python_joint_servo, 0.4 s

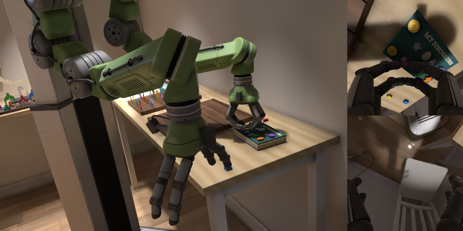R joints 27 -31 87 49 131 133 31, 415 -368 120, 0 0 -100, 29 96 0, 126, tips 19 -94 133, 18 94 134, -18 95 134, -18 -94 134. L joints -7 -26 61 63 47 -121 -141, 435 128 26, -2 -10 -100, 98 -19 0, 13, tips 19 14 131, 18 -15 131, -18 -6 130, -18 6 130. Torso joints 732. Base. Camera 593 -839 454, -36 87 -34, 93 33 -16
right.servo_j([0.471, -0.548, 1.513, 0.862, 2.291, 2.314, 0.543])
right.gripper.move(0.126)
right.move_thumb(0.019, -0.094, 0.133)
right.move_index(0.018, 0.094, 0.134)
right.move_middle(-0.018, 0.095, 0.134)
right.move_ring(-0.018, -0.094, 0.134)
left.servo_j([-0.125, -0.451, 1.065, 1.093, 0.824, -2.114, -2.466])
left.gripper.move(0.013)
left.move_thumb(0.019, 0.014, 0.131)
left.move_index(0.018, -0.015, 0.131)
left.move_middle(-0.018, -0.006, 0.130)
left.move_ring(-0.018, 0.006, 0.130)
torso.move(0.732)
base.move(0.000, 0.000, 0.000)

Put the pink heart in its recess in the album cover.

right.move_middle(-0.018, 0.094, 0.134)
right.move_ring(-0.018, -0.094, 0.133)
left.servo_j([-0.121, -0.441, 1.026, 1.087, 0.784, -2.045, -2.448])
left.gripper.move(0.000)
left.move_thumb(0.018, 0.004, 0.125)
left.move_index(0.018, 0.000, 0.123)
left.move_middle(-0.018, 0.005, 0.123)
left.move_ring(-0.018, -0.005, 0.123)
